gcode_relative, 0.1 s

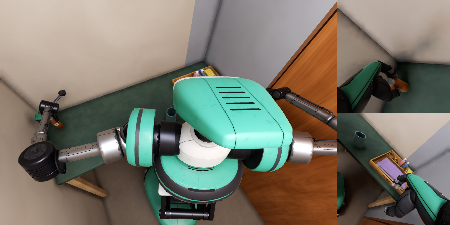R 347 -291 167, -1 0 -100, 74 67 -1, 60, tips 15 9 125, 24 85 126, 6 84 126, -10 40 66, -22 39 59. L 248 745 78, 0 0 -100, -28 -96 0, 27, tips 15 -25 124, 24 -66 125, 6 -67 125, -10 -40 62, -21 -39 57. Base. Camera -205 132 940, 53 -2 -85, 3 -100 4

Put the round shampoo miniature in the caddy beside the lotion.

T1 G91 G1 X0.0 Y0.0 Z0.0 A0.0 B0.0 C0.0 S60.2
T2 G91 G1 X0.0 Y0.0 Z0.4 A0.0 B0.0 C0.0 S12.0
T2 M100 (thumb) 0.4 -1.4 0.0
T2 M100 (ring) 0.0 0.1 -1.4
